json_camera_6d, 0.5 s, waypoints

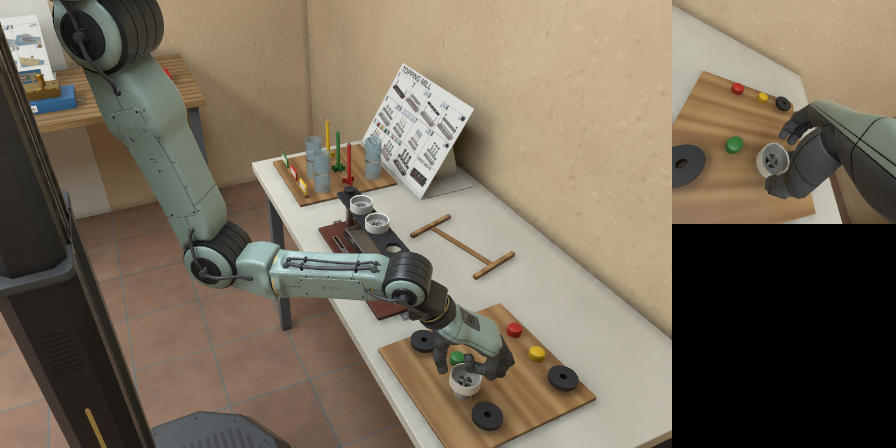R 244 267 1025, 2 81 58, 100 2 -5, 67, tips 20 13 149, 31 99 150, 9 99 150, -13 49 79. Base. Camera 898, -2 -82 -58
{"arm": {"position": [0.244, 0.267, 1.025], "rotation": [0.055, -0.580, 0.813, 0.998, 0.019, -0.054], "gripper": 0.067, "thumb": [0.020, 0.013, 0.149], "index": [0.031, 0.099, 0.150], "middle": [0.009, 0.099, 0.150], "ring": [-0.013, 0.049, 0.079]}, "base": [0.000, 0.000, 0.000]}

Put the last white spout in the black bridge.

{"arm": {"position": [0.245, 0.289, 1.041], "rotation": [0.055, -0.579, 0.813, 0.998, 0.018, -0.054], "gripper": 0.052, "thumb": [0.020, 0.021, 0.149], "index": [0.031, 0.090, 0.150], "middle": [0.009, 0.091, 0.150], "ring": [-0.013, 0.049, 0.079]}, "base": [0.000, 0.000, 0.000]}
